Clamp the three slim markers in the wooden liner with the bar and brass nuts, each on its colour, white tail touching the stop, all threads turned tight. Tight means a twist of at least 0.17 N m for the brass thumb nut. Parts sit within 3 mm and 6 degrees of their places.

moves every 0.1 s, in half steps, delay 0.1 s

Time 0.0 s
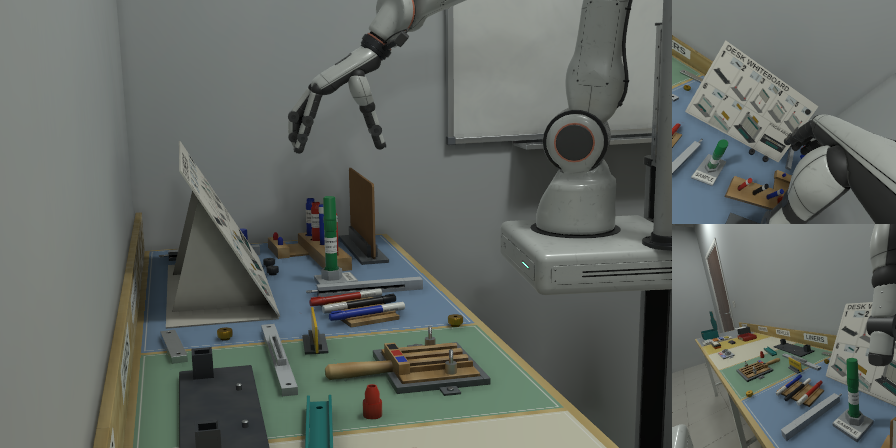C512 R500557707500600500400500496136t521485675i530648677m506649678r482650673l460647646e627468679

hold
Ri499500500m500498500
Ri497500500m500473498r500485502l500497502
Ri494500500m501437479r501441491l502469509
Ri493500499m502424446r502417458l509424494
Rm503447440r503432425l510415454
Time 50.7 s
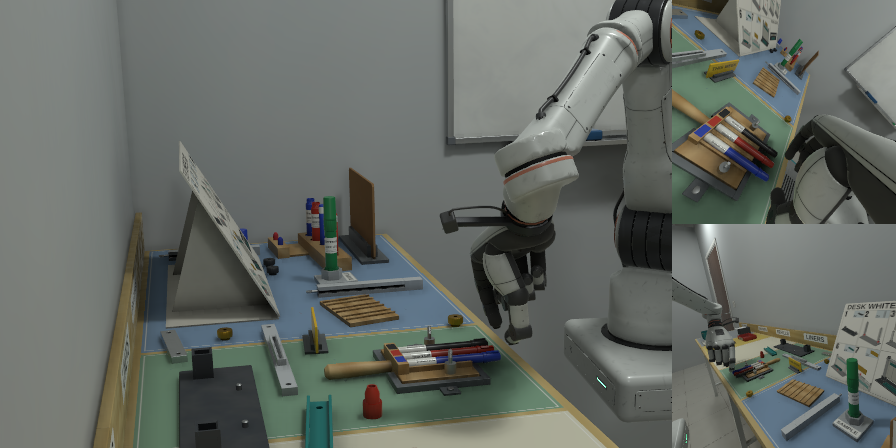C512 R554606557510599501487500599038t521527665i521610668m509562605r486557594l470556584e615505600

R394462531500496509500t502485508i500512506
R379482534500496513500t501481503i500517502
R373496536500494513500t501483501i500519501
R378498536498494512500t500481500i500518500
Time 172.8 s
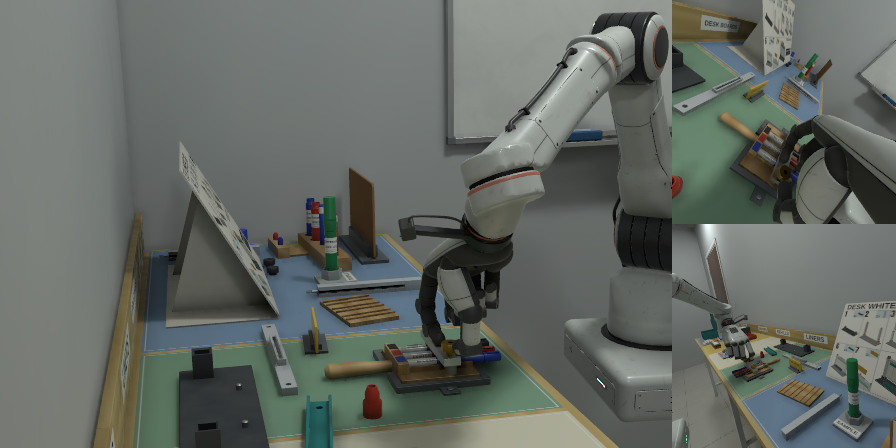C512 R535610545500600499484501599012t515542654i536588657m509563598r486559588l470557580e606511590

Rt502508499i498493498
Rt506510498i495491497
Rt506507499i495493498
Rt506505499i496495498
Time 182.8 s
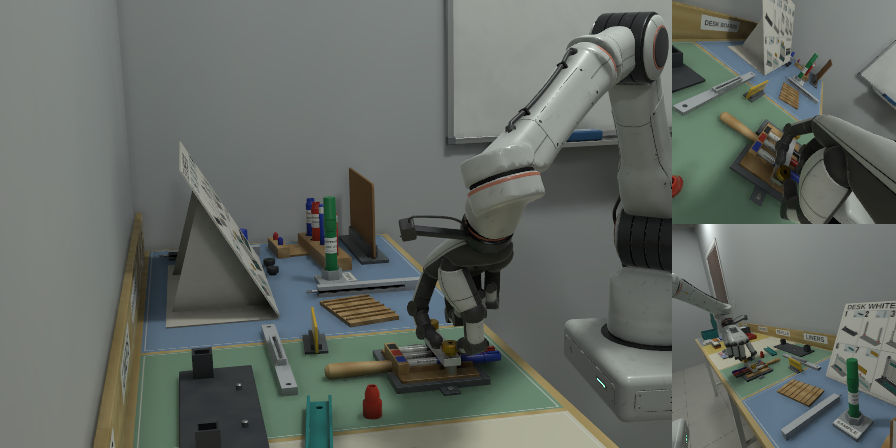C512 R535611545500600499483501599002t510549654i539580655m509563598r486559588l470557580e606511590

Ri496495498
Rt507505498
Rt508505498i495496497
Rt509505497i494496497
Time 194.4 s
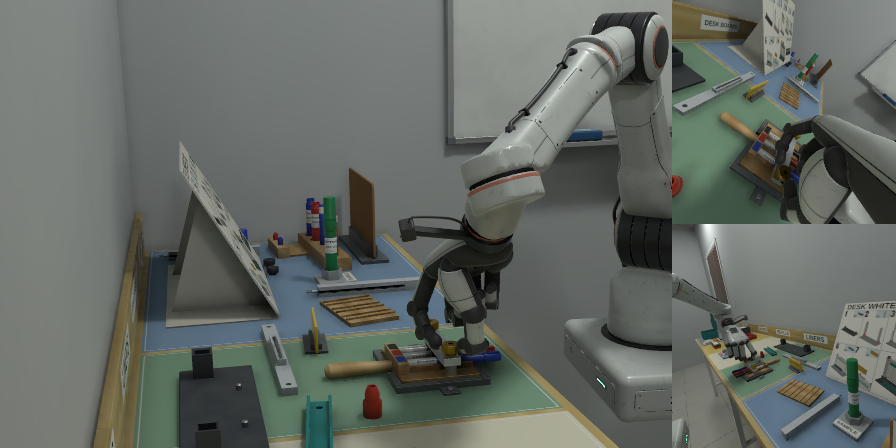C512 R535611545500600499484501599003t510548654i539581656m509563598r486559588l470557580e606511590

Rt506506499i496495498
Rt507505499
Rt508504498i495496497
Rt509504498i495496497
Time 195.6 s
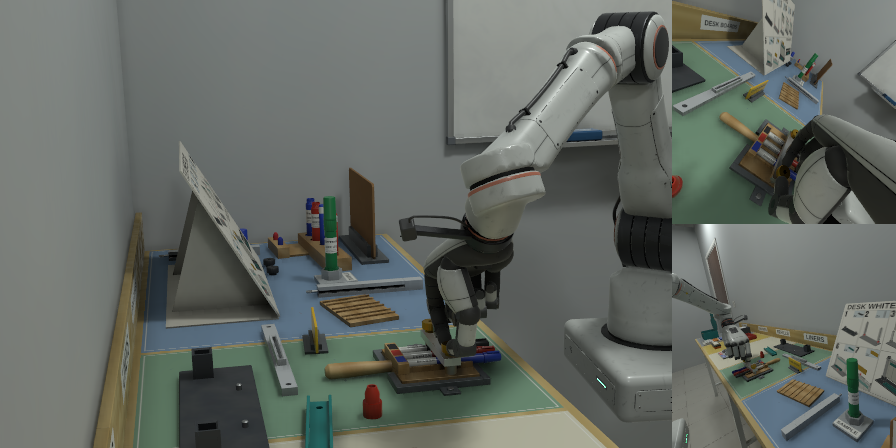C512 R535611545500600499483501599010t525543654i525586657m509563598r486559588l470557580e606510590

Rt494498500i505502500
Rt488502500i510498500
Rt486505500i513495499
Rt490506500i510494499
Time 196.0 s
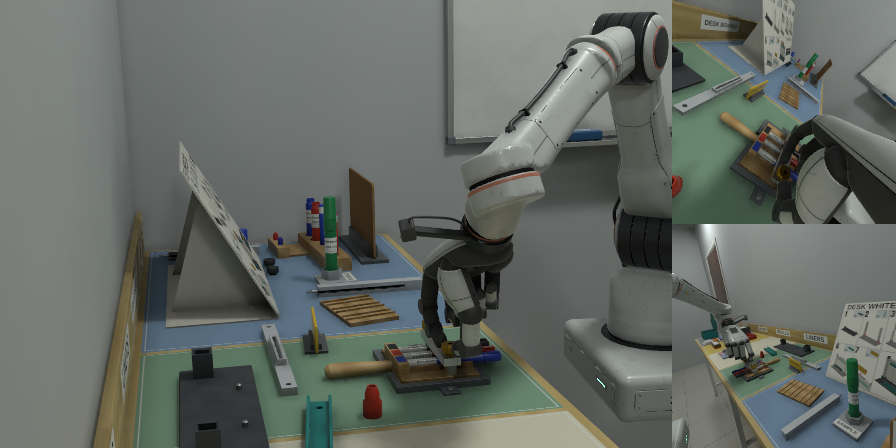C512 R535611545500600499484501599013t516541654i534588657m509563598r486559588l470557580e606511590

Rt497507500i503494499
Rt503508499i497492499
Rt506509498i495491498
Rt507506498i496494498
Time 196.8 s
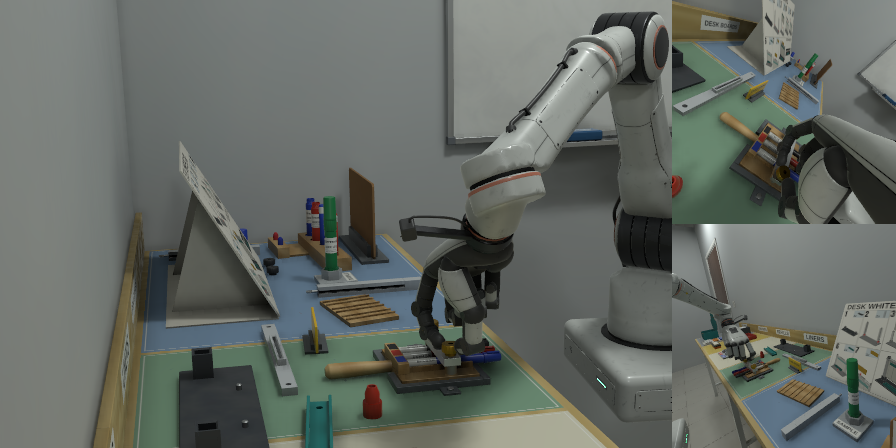C512 R535611545500600499483501599003t513548655i536582657m509563598r486559588l470557580e606511590

Rt509505497i494495496
Rt509506497i494495497
Rt508506497i495494497
Rt507507497
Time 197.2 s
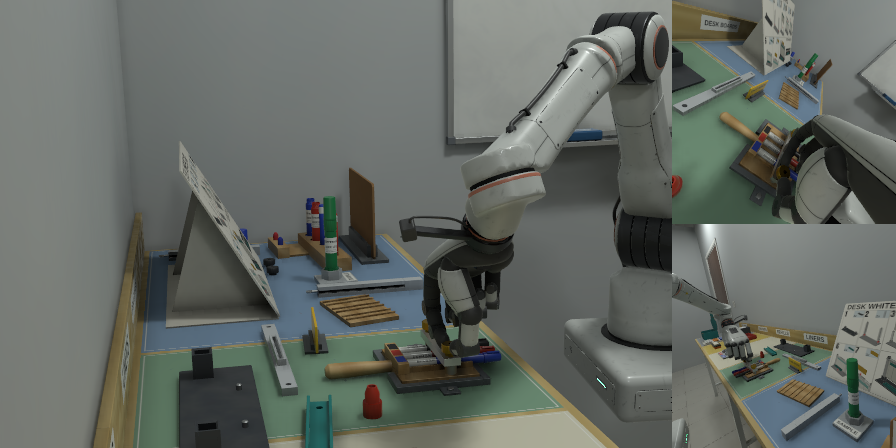C512 R535611545500600499483501599007t521545654i528585657m509563598r486559588l470557580e606511590

Rt503499499i498501499
Rt501496500i499504500
Rt500495500i500505500
Rt497497500i504503500
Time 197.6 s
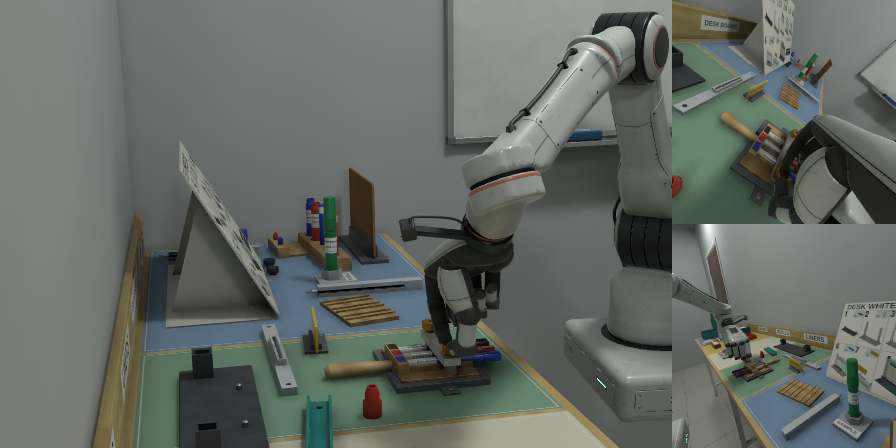C512 R535611545500600499483501599012t525542654i525588656m509563598r486559588l470557580e606510590

R502500501t491500500i509500500
Rt487504500i513496500
Rt487506500i511494500
Rt494506499i506494499
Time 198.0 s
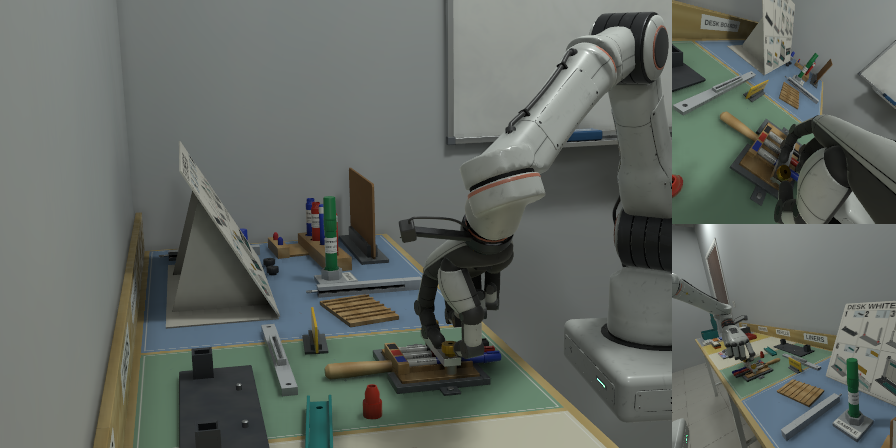C512 R535611545500600499484501599011t513543654i537587657m509563598r486559588l470557580e606511590

Rt501508499i499493498
Rt505509498i495491497
Rt507507499i495493498
Rt506505499
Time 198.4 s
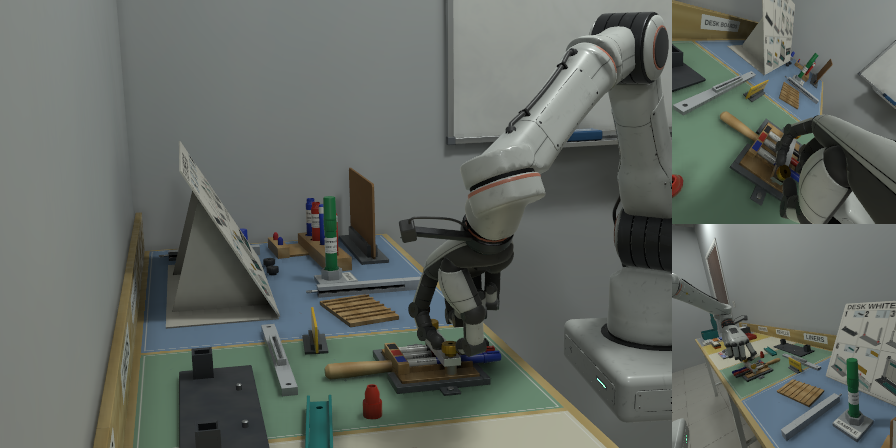C512 R535611545500600499483501599001t511549654i538580656m509563598r486559588l470557580e606511590

Rt507505498i496495497
Rt507504498i495495497
Rt508504498i494496497
Rt509505498i494496497
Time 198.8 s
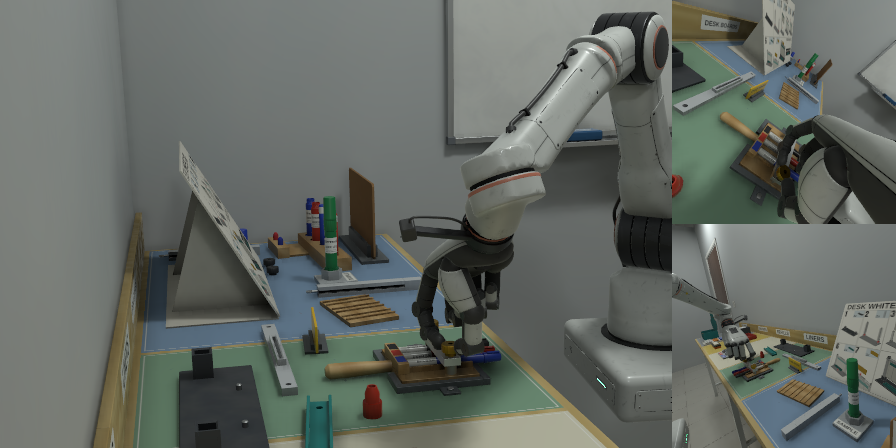C512 R535611545500600499483501599004t514547654i535582657m509563598r486559588l470557580e606511590

Rt509505497i494495496
Rt509506497i495494497
Rt508506497i496493497
Rt503499500i497500500
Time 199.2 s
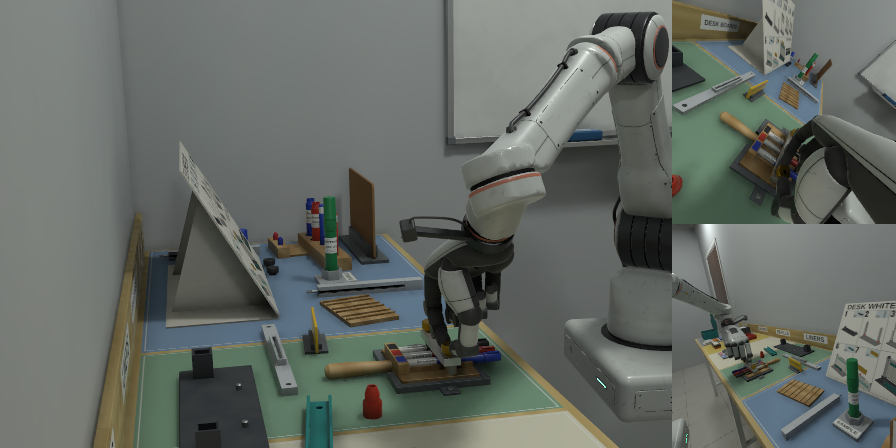C512 R535611545500600499484501599008t522545654i527585657m509563598r486559588l470557580e606511590

Rt502497500i499503500
Rt501495499i500505499
Rt499496499i502503499
Rt493499500i507501500
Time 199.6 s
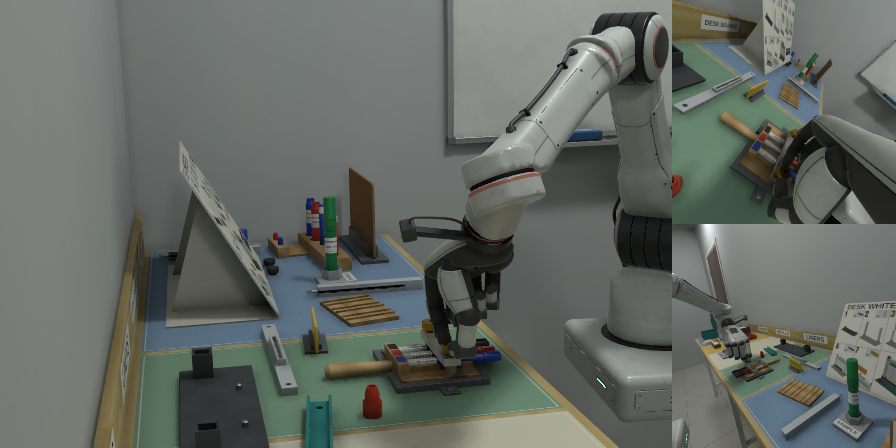C512 R535611545500600499483501599014t525541654i526589656m509563598r486559588l470557580e606511590

Rt487503500i511497500
Rt486506500i512495500
Rt491506500i508494500
Rt499507500i502494499
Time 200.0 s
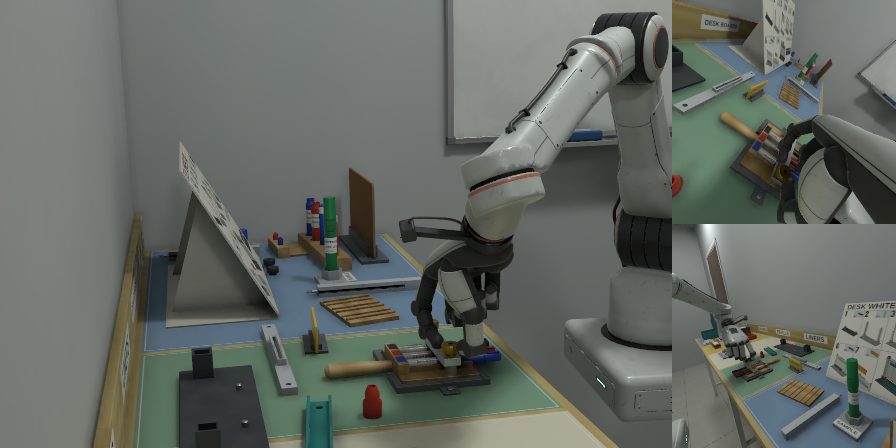C512 R535611545500600499483501599009t510544654i539586656m509563598r486559588l470557580e606511590

Rt504508499i496492498
Rt506509498i495491497
Rt506506499i496494498
Rt506505499i496495498
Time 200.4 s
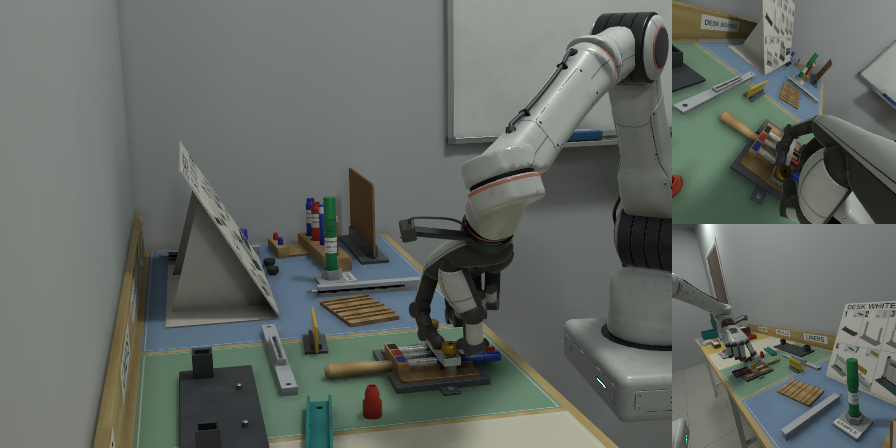C512 R535611545500600499484501599001t511550654i538580656m509563598r486559588l470557580e606511590

Rt507504498i495496497
Rt508504498i494496497
Rt509504497i494496496
Rt509505497i494495497
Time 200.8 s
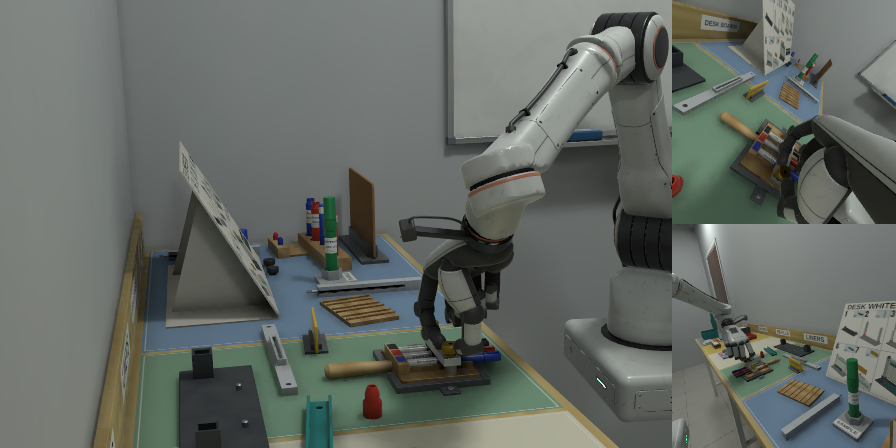C512 R535611545500600499483501599005t515547655i534583657m509563598r486559588l470557580e606511590

Rt510506497i495494497
Rt509506497i496494497
hold
Rt502498499i498501499
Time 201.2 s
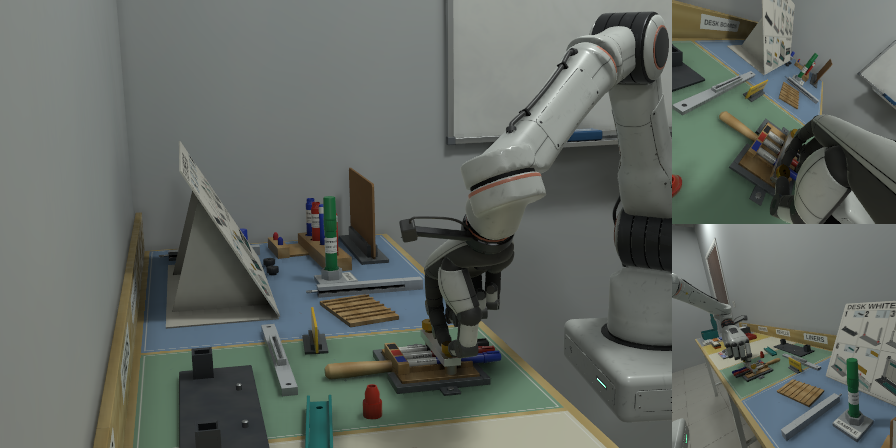C512 R535611545500600499484501599008t524545654i526585657m509563598r486559588l470557580e606511590

Rt500495500i499504500
Ri501504500
Rt496497500i505502500
Rt490501500i510499500
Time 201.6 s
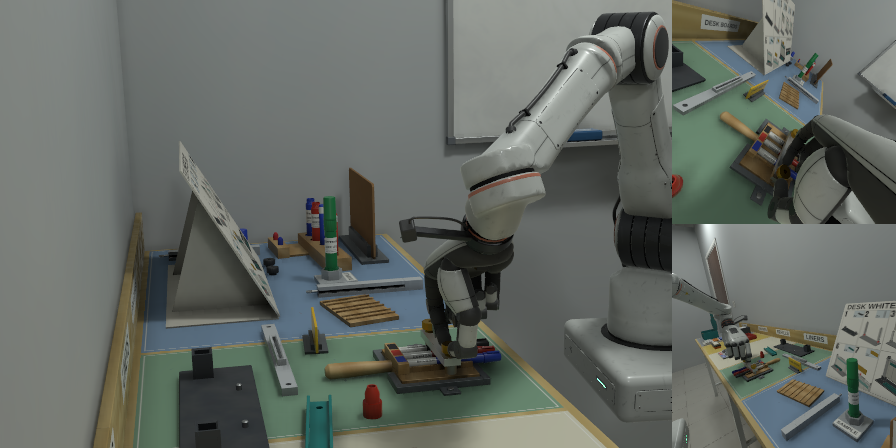C512 R535611545500600499483501599015t523540654i527589657m509563598r486559588l470557580e606511590

Rt486504500i512496500
Rt488506500i510495500
Rt495507499i504494499
Rt502508499i498492498
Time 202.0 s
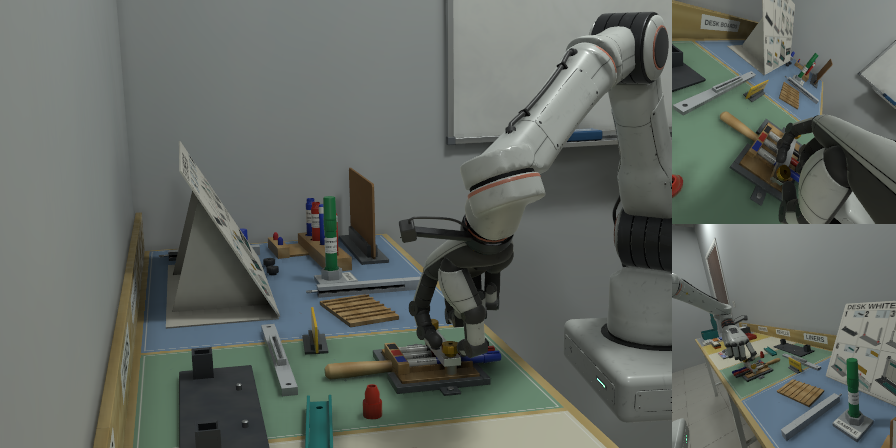C512 R535611545500600499483501599008t509545654i540585657m509563598r486559588l470557580e606511590

Rt506509498i495491497
Rt507506499
Ri496495498
Rt507504499
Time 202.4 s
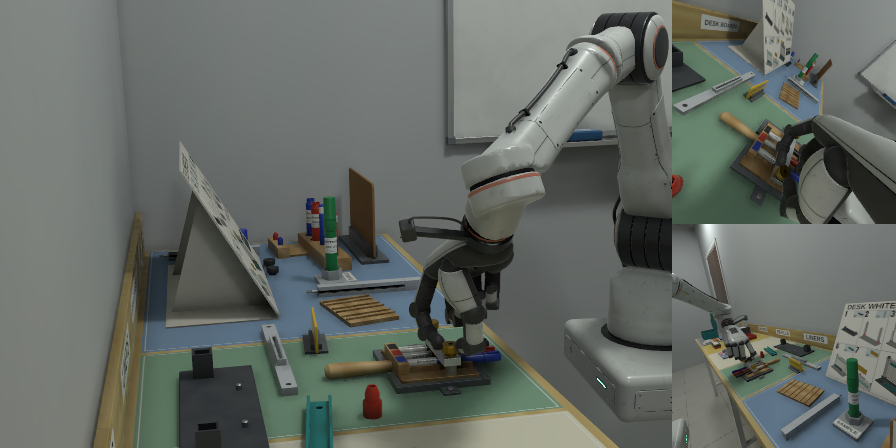C512 R535611545500600499484501599001t511550654i538580656m509563598r486559588l470557580e606511590

Rt508504498i495496497
Rt509504498i494496497
Rt509504497i493496496
Rt509505497i494495496
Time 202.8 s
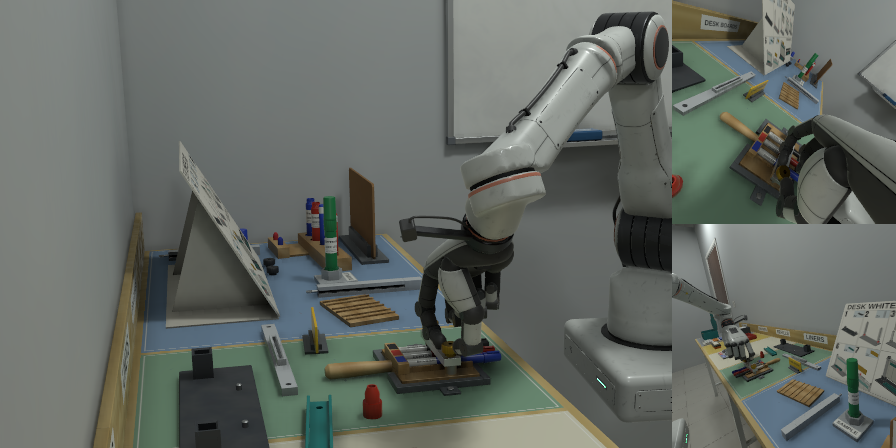C512 R535611545500600499483501599005t516547654i533583657m509563598r486559588l470557580e606511590

Rt509506497i495494497
Rt508506497
Rt504499500i498500500
Rt502497500i499503500
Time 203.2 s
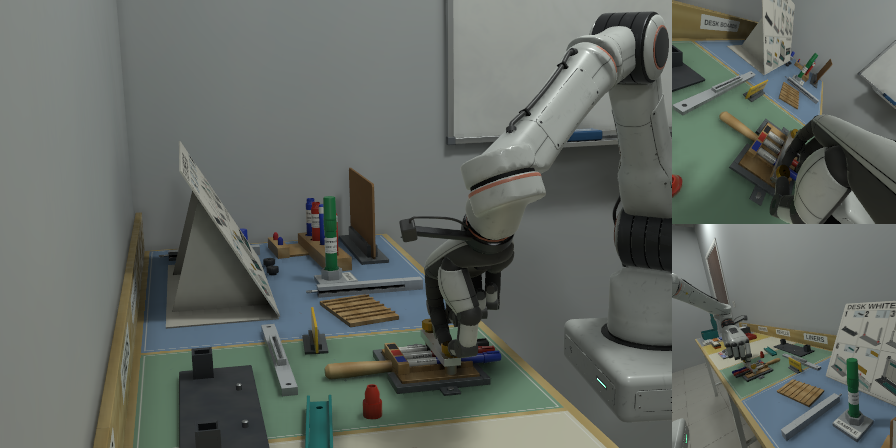C512 R535611545500600499484501599008t524545654i526585657m509563598r486559588l470557580e606511590

Rt501495500i500504499
Rt498497500i503503500
Rt492499500i508500500
Rt487503500i512497500
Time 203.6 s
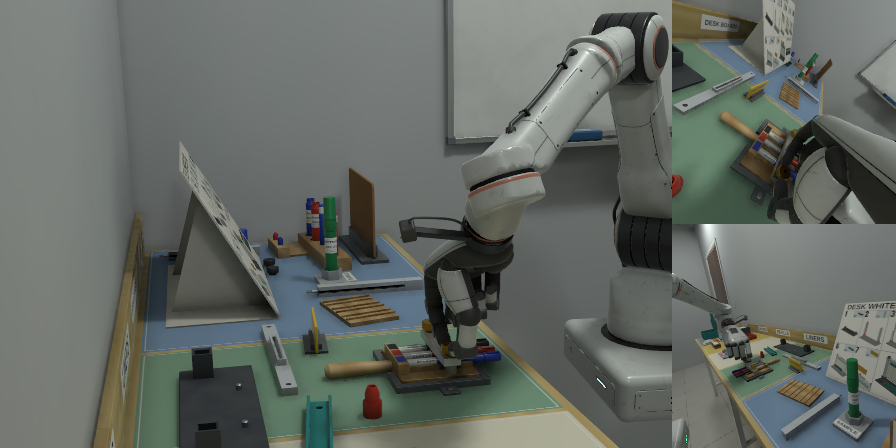C512 R535611545500600499483501599015t523540654i527589656m509563598r486559588l470557580e606511590

Rt487506500i512495500
Rt492506500i507494500
Rt499507499i500493498
Rt504509498i495491497
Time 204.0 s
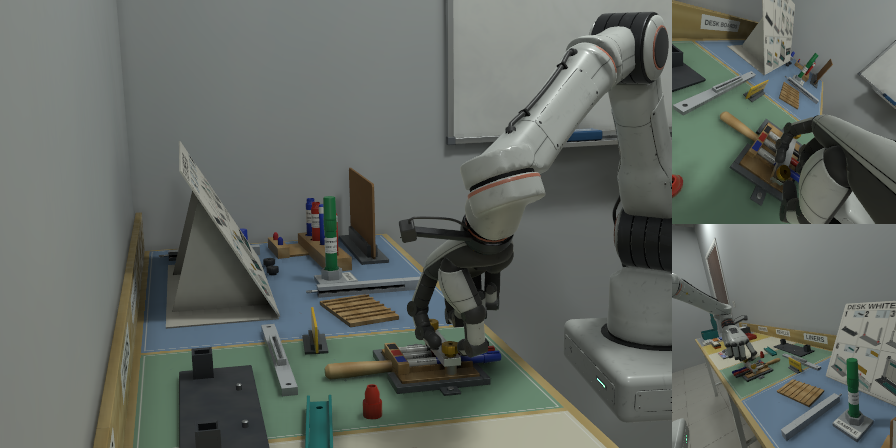C512 R535611545500600499483501599006t509546654i541583657m509563598r486559588l470557580e606511590

Rt506509498i495492497
Rt506505499i496495498
Rt507504499
R501500503t508504498i495496497
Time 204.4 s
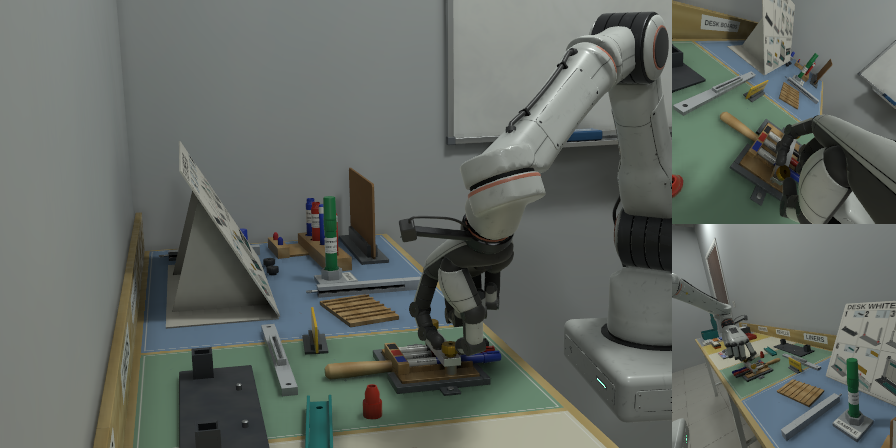C512 R535611545500600499483501599001t511549654i538580656m509563598r486559588l470557580e606511590

Rt508504498i494496497
Rt509504497i494496497
Rt509505497i494495497
Rt509506497i495495497
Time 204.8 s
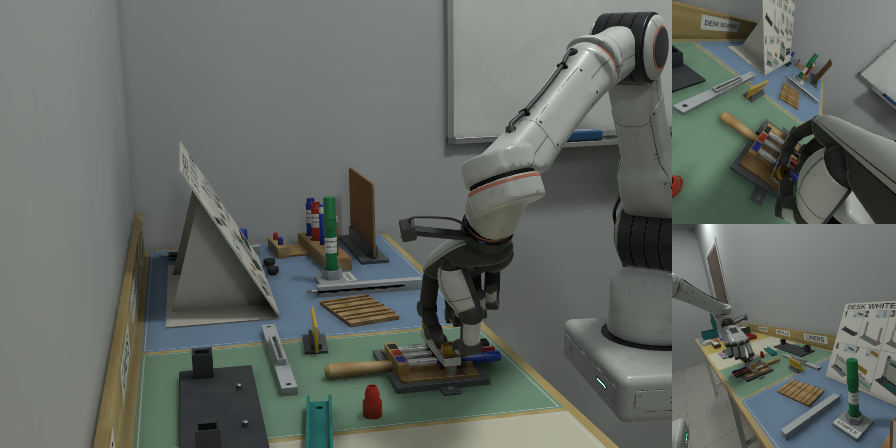C512 R535611545500600499483501599006t518546654i532584657m509563598r486559588l470557580e606511590

Rt508507497i496494497
hold
Rt502498500i498502500
Rt501495500i499505500
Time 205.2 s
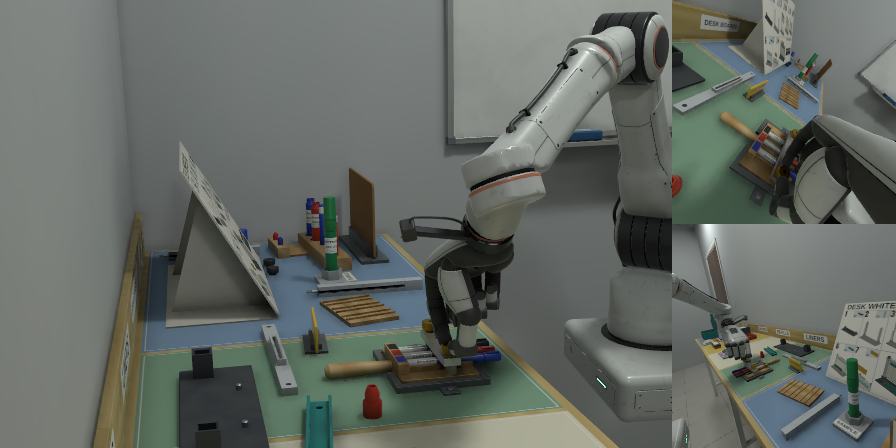C512 R535611545500600499483501599008t524545654i526585656m509563598r486559588l470557580e606511590

Rt500495500i501505500
Rt495498500i506502500
Rt489502500i511498500
Rt486505500i513495500
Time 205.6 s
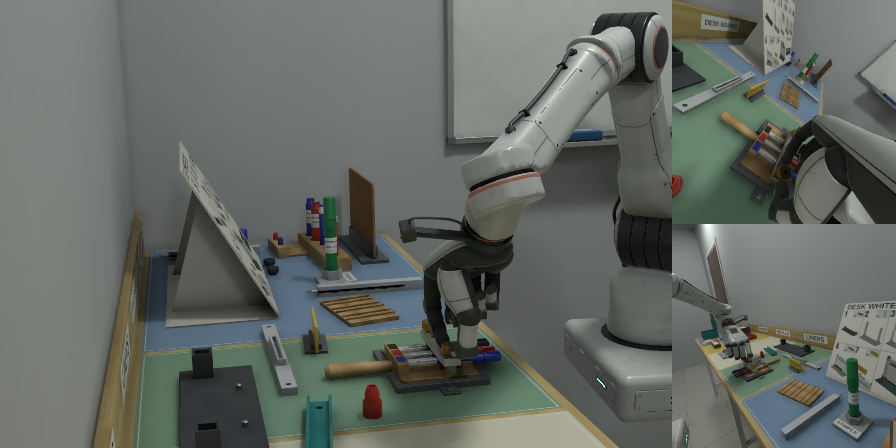C512 R535611545500600499484501599014t519541654i532589657m509563598r486559588l470557580e606511590

Rt490506500i509494499
Rt497506500i503494499
Rt503508499i497492498
Rt506509498i495491498
